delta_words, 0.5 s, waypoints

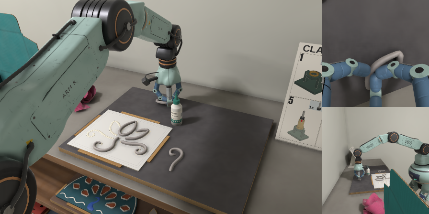R 7 545 871, 0 100 0, -5 0 100, 5, tips 0 -17 133, 8 5 132, -5 3 133. Base. Camera 575, -2 54 84, 100 4 0

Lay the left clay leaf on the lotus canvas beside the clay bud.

R left 61 up 31 near 46 cw 25 close 5t500504498i496498497m504496496 B500500500
